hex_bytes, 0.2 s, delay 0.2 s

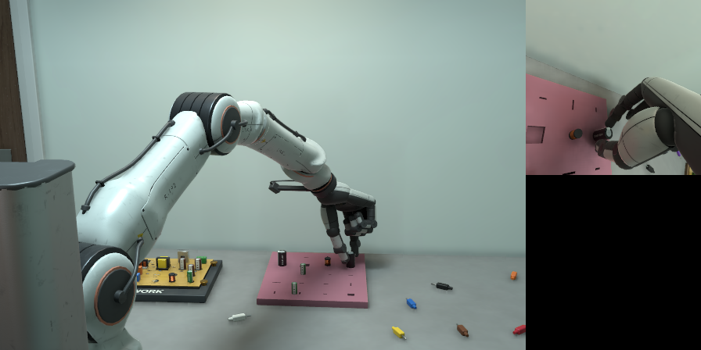R 205 538 1461, 22 97 -14, 62 -3 78, 10, tips 30 42 177, 30 90 178, 8 57 91, -14 53 83, -30 54 77. Base. Camera 593, -1 23 97, 100 3 0

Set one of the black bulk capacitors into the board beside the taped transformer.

800800800800800800F938008008007FD7EE800800800800800800800800800800800800800
